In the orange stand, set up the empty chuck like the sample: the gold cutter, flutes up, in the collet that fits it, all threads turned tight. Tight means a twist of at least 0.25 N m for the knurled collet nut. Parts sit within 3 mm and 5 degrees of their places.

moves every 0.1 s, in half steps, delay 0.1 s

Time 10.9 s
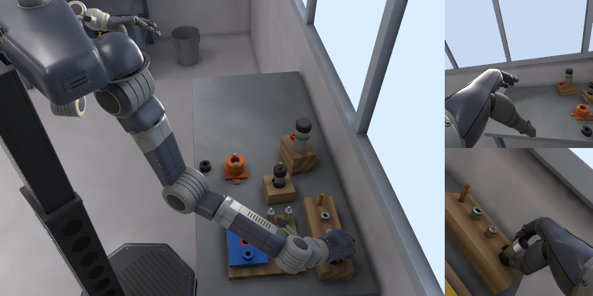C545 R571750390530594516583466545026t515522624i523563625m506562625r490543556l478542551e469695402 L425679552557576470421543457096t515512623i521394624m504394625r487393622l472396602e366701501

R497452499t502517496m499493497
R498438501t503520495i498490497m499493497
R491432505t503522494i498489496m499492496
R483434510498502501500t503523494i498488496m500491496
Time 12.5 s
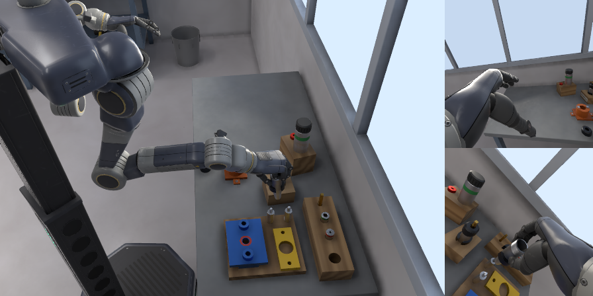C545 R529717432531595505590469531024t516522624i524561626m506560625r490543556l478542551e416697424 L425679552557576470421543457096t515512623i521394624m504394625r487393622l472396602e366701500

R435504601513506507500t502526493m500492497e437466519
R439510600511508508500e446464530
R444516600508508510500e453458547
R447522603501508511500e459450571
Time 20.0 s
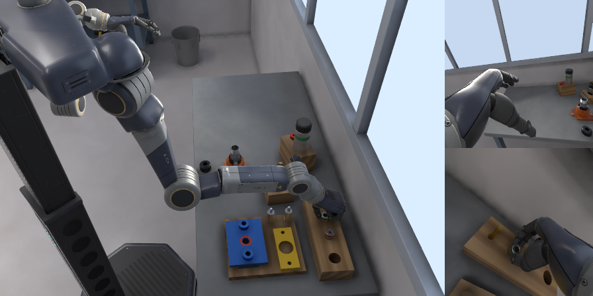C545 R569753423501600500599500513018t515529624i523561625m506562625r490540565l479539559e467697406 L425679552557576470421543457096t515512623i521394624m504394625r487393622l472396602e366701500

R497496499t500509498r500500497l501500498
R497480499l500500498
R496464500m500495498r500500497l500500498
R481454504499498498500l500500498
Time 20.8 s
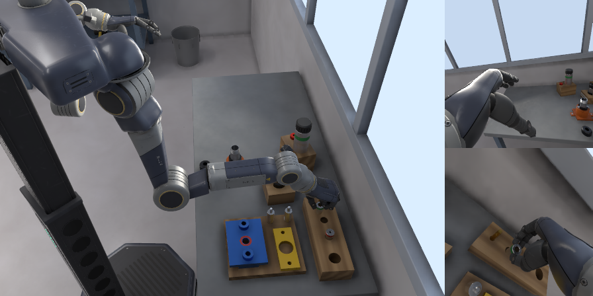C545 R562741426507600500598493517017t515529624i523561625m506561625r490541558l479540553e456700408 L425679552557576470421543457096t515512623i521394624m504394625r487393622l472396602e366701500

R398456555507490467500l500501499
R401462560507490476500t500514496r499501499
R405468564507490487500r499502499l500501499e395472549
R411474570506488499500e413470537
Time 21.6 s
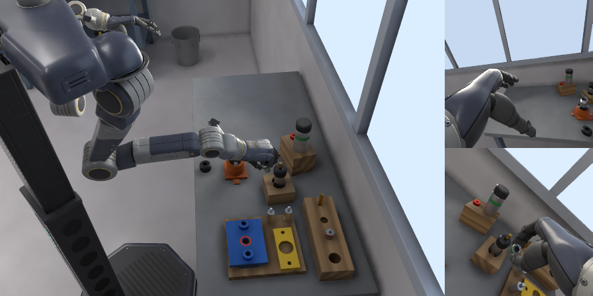C545 R522727455526596512591471529017t515529624i523561625m506561625r490543556l478542551e409693428 L425679552557576470421543457096t515512623i521394624m504394625r487393622l472396602e366701500

R436498595489490529500e512504518
R444506593485490527500e528510517
R452512586484492520500e530510517
R466520567489492513500
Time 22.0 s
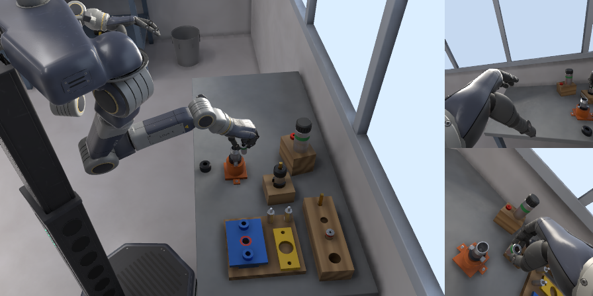C545 R507727475507600505592492538017t515529624i523561625m506561625r490543556l478542551e410693432 L425679552558576470421543457096t515512623i521394624m504394625r487393622l472396602e366701501

R479524544496494505500
R489514522
R494502506500498500500
hold
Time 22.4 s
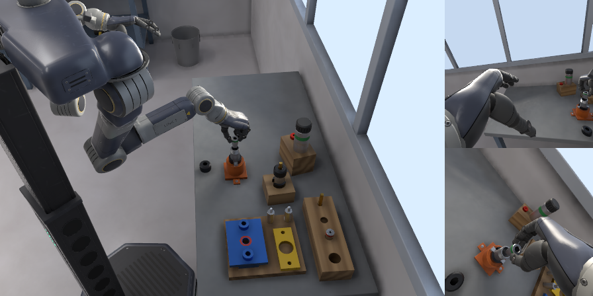C545 R502731486501600499591499541017t515529624i523561625m506561625r490543556l478542551e413693434 L425679552557576470421543457096t515512623i521394624m504394625r487393622l472396602e366701500

hold
R501500497
hold
R501500497
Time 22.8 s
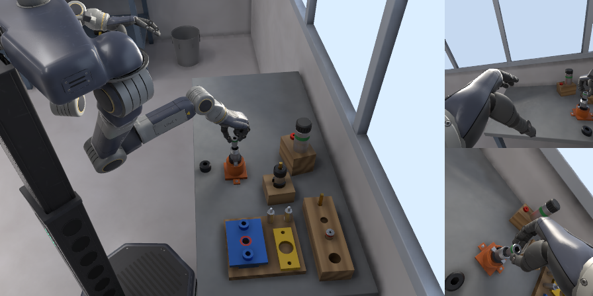C545 R502731486501600499591499542017t515529624i523561625m506561625r490543556l478542551e413693434 L425679552558576470421543457096t515512623i521394624m504394625r487393622l472396602e366701500

R503500496
hold
R498500497
hold
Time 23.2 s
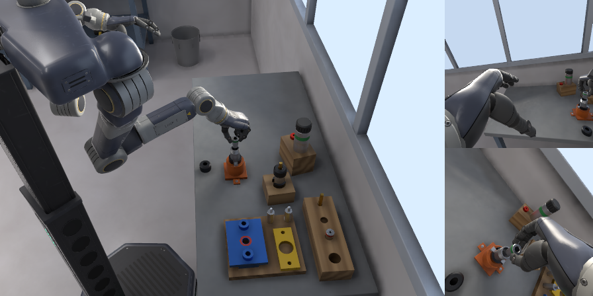C545 R502731486501600499591499542017t515529624i523561625m506561625r490543556l478542551e413694434 L425679552558576470421543457096t515512623i521394624m504394625r487393622l472396602e366701500

hold
R499506498503500501500
R500514500
R499518498
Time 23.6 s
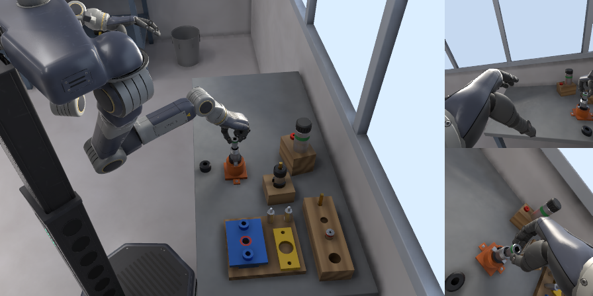C545 R502732486501600500591499542017t515529624i523561625m506561625r490543556l478542551e413693434 L425679552558576470421543457096t515512623i521394624m504394625r487393622l472396602e366701500

R499520498t499514496
R499522498
R498520497
R499518498
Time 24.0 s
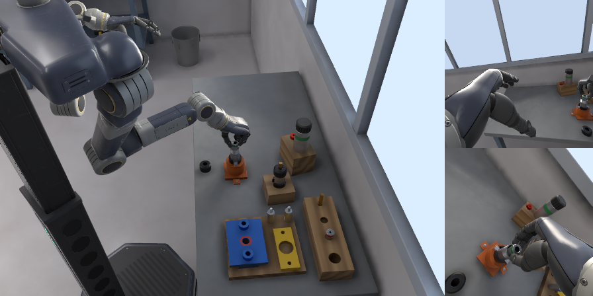C545 R502737486501600500591499542017t514529624i523560625m506561625r490543556l478542551e413694433 L425679552557576470421543457096t515512623i521394624m504394625r487393622l472396602e366701500

R501516497
R501510497
hold
hold
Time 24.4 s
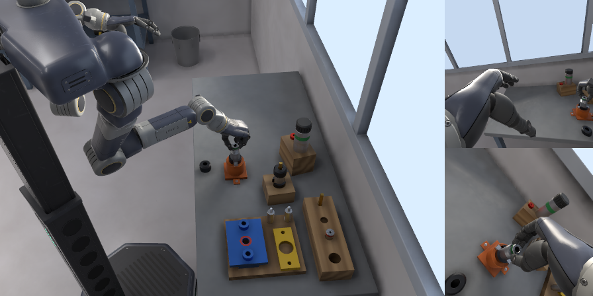C545 R502740487501600500591499542017t514529624i523560625m506561625r490543556l478542551e413694433 L425679552558576470421543457096t515512623i521394624m504394625r487393622l472396602e366701500

Rt500507498i500497499m500497499
R498500497t501500500i500499500m500499500
R498498497t500499500i500502500m500502500
R498492497t500498500i500503500m500503500
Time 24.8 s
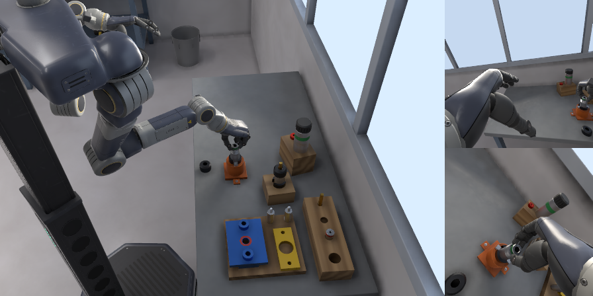C545 R502740486501600500591499542019t514527625i524561625m506561625r490543556l478542551e413694432 L425679552558576470421543457096t515512623i521394624m504394625r487393622l472396602e366701500

R500476496t499497500i500504500m500504500
R502460492t500496500i500507500m500506500r500499502l500499501
R513456470505500497500t501498500r501496503l501497503
R526460449508500493500m500504500r500499505l501498506e495502487
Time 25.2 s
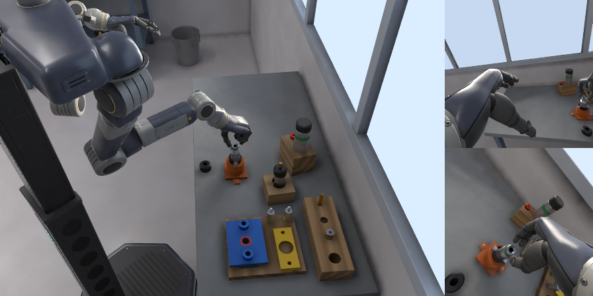C545 R503734485501600501591499542028t514524624i524567625m506567625r490542557l478541551e413694433 L425679552558576470421543457096t515512623i521394624m504394625r487393622l472396602e366701500

R544466427512500484500r500499504l501499503e489498484
R556474412517502477500r500501505l500500502e485498481
R567482407517502472500l500500502e495502478
R575490412511502471500t500501500r500501503e512508480
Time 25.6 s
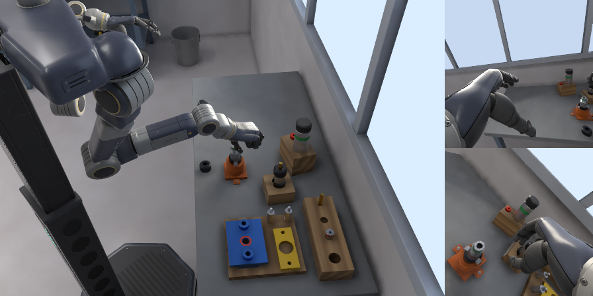C545 R513727469514598511590482540031t515524624i524569625m506569625r490541563l478540556e411694429 L425679552558576470421543457096t515512623i521394624m504394625r487393622l472396602e366701501

R582498418503502477500r500500502e538518479
R588506424497502486500l500500502
R594512434492502498500r500499501
R598516441489502509500r500499501
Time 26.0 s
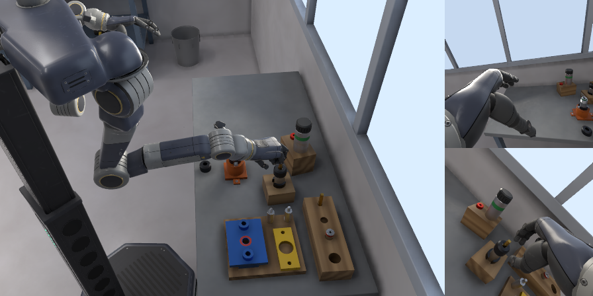C545 R533727452528595512587469539030t515524624i524569625m506569625r490541565l478540558e419698424 L425679552558576470421543457096t515512623i521394624m504394625r487393622l472396602e366701501

R602520445487500518500
R603526451488500527500
R600532462490502531500l501499501
R594534471492502527500
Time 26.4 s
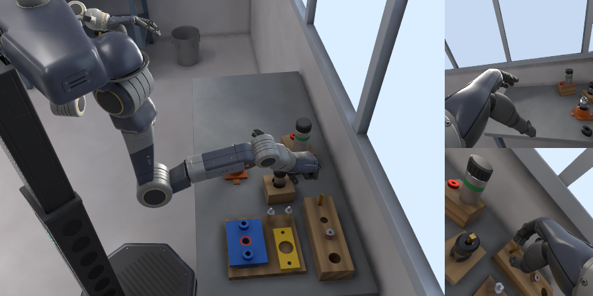C545 R555733441512599503590488541030t515524624i524569625m506569625r490540566l478540559e448701411 L425679552557576470421543457096t515512623i521394624m504394625r487393622l472396602e366701500

R572534481496500518500
R544532489498500508500
R519520496
hold
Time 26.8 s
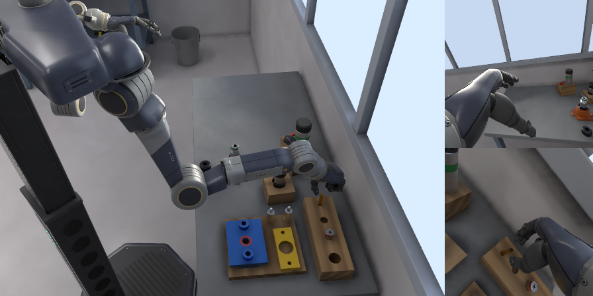C545 R569741437499600500591501541030t515524624i524569625m506570625r490540566l479539560e470695405 L426679552557576470421543457096t515512623i521394624m504394625r487393622l472396602e366701500

hold
hold
R497500499
hold
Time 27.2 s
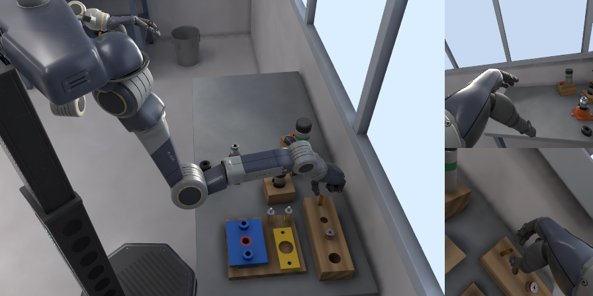C545 R569741437500600500591500541030t515524624i524569625m506570625r490540566l479539560e471695405 L425679552558576470421543457096t515512623i521394624m504394625r487393622l472396602e366701500

R497500502
hold
hold
hold
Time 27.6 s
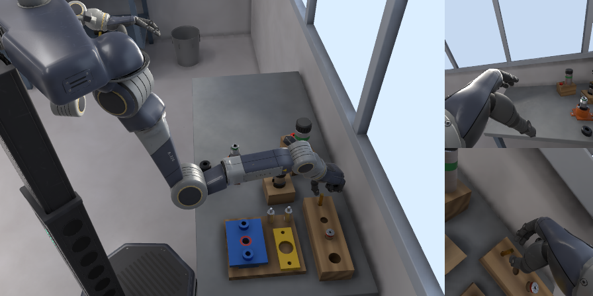C545 R568741438500600500591500541030t515524624i524569625m506570625r490540566l479539560e471695405 L425679552557576470421543457096t515512623i521394624m504394625r487393622l472396602e366701500

R497508499t500505500i500495500m500496500
R497516499
R497522499t500505500i500495500m500496500
R497526499t500504500i500495500m500496500
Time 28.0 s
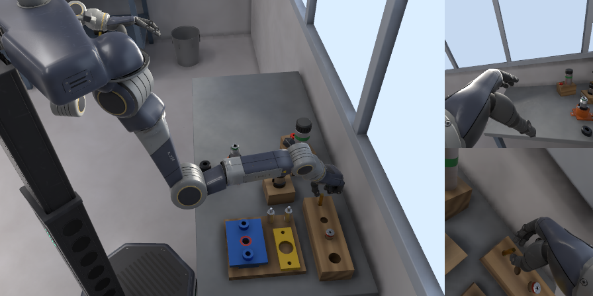C545 R568744438500600500591500541022t515529624i524565625m506566625r490540566l479539560e470695405 L425679552557576470421543457096t515512623i521394624m504394625r487393622l472396602e366701500

R498524501t500504500i500495500m500496500
R498516501t500504500i500495500m500496500
R497508499t500505500i500495500m500495500
Rt500505500i500495500m500495500
